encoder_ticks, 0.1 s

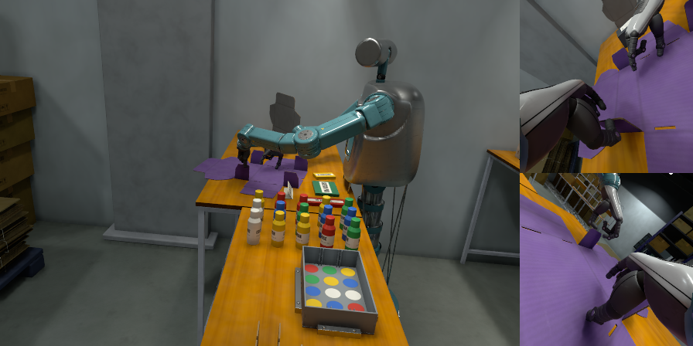R joints 40 25 -61 100 13 -47 36, 510 -13 33, 28 18 -94, 78 52 33, 50, tips 15 3 125, 15 92 125, 6 44 74. L joints 63 30 -59 62 90 -55 -46, 598 156 69, 6 -10 -99, -47 87 -12, 13, tips 19 -28 104, 17 -68 107, 6 -43 74. Torso joints 377. Base. Camera 131 1799 658, 21 -91 -34, -97 -25 6
2498,2330,1357,3182,2198,1519,2454,50,15,3,125,15,92,125,6,44,74,2769,2392,1373,2758,3076,1421,1522,13,19,-28,104,17,-68,107,6,-43,74,377,0,0,2048

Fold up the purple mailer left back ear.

2483,2327,1359,3170,2176,1540,2461,53,19,0,125,15,91,125,6,44,74,2765,2355,1358,2760,3041,1445,1563,14,20,-27,106,17,-68,107,6,-44,75,376,0,0,2048
